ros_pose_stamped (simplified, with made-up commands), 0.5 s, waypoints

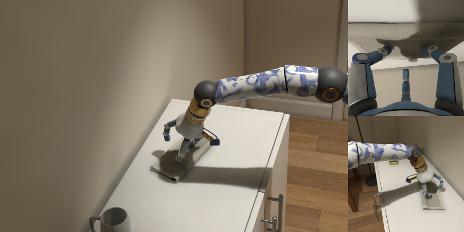R 796 102 836, 43 -12 -89, 66 72 22, 71, tips 0 -44 147, 37 22 147, -38 22 147. Camera 265 1413 1919, 31 -76 -57, -94 -33 -8
pose: {position: {x: 0.7965, y: 0.1024, z: 0.8359}, orientation: {x: 0.374, y: 0.899, z: 0.030, w: 0.228}}
gripper: {position: 0.0708}
thumb: {thumb_x: 0.0000, thumb_y: -0.0435, thumb_z: 0.1467}
index: {index_x: 0.0373, index_y: 0.0217, index_z: 0.1468}
middle: {middle_x: -0.0376, middle_y: 0.0217, middle_z: 0.1471}

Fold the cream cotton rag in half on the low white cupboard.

pose: {position: {x: 0.7632, y: 0.1109, z: 0.9020}, orientation: {x: 0.373, y: 0.898, z: 0.027, w: 0.231}}
gripper: {position: 0.0705}
thumb: {thumb_x: 0.0000, thumb_y: -0.0441, thumb_z: 0.1464}
index: {index_x: 0.0375, index_y: 0.0220, index_z: 0.1469}
middle: {middle_x: -0.0374, middle_y: 0.0217, middle_z: 0.1472}
